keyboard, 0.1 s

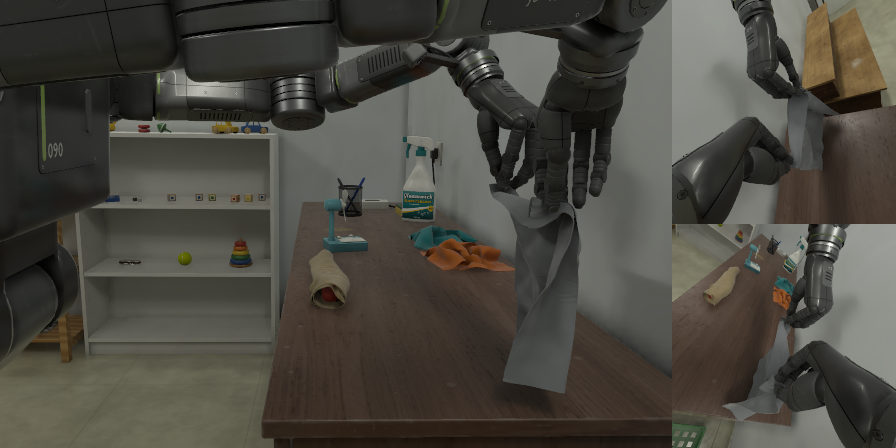R 231 75 573, 0 100 0, 22 0 98, 0, tips 16 39 124, 22 54 126, 4 54 125, -12 48 121, -27 50 109. L 226 75 724, 4 100 4, -55 -1 83, 0, tips 9 -42 124, 18 -48 125, 3 -49 126, -12 -47 122, -28 -49 109. Base. Camera 1108, 0 18 98, 100 -1 0

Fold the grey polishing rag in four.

R> a1 r3 s9 L> a1 r3 s9
